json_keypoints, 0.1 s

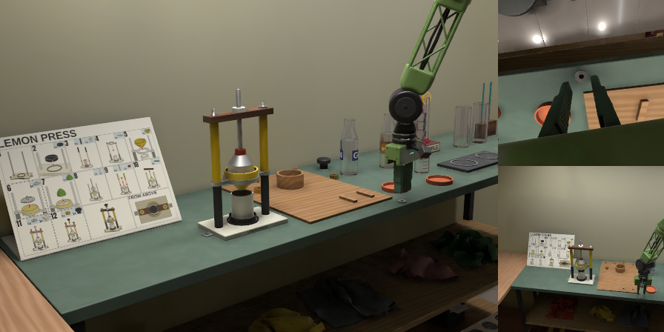R 624 35 30, 0 0 -100, 51 86 0, 31. Base. Camera 583 1677 536, 27 -93 -25, -96 -27 -3
{"arm": {"points": [624.7, 34.6, 150.5, 611.1, 13.0, 30.5, 637.4, 56.9, 30.5]}, "base": [0.0, 0.0, 0.000]}

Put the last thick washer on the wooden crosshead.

{"arm": {"points": [625.3, 35.9, 140.5, 611.7, 14.3, 20.5, 638.0, 58.1, 20.5]}}
